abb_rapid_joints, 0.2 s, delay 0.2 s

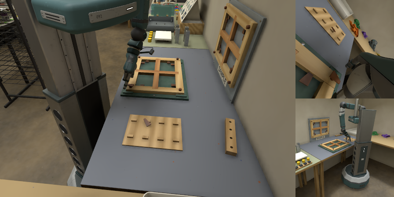R joints -95 76 114 28 161, 45 198 866, -19 -7 -98, 35 -94 0, 68, tips 17 -10 124, 15 102 125, 6 44 74. Torso joints 900. Base. Camera 572 -390 1366, -45 65 -62, 82 57 1
MoveAbsJ [-95.3,76.0,113.9,28.4,161.2], vmax, fine, tool0;
g_MoveTo 67.5;
Set_thumb [17.0,-9.9,123.8];
Set_index [15.4,101.6,125.1];
Set_middle [6.5,43.7,74.1];
Set_torso [899.7];
Set_base [0.0,0.0,0.0];

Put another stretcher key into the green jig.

MoveAbsJ [-95.1,76.2,113.6,28.5,161.0], vmax, fine, tool0;
g_MoveTo 59.7;
Set_thumb [15.6,1.1,124.0];
Set_index [15.2,95.1,125.2];
Set_middle [6.5,43.5,73.8];
